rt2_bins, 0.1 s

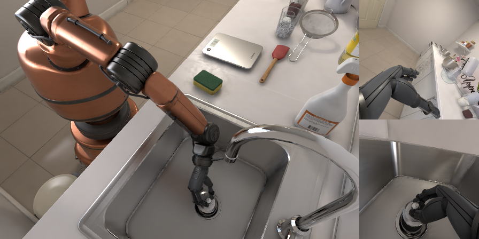R 388 -662 784, 31 -55 -78, -87 -49 0, 14, tips 13 27 104, 20 54 105, 5 53 104, -8 36 48. L 475 365 1104, 92 -38 -12, -33 -89 33, 81, tips 13 10 103, 18 -89 104, 3 -89 105, -11 -90 102. Camera 265 -844 1506, 12 58 -81, 97 -23 -2

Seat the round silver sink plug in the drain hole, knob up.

0 128 127 123 128 128 128 255 128 128 128 128 128 128 128 128 128 128 128 128 128 128 128 128 128 128 0 128 128 128 128 128 128 128 128 128 128 128 128
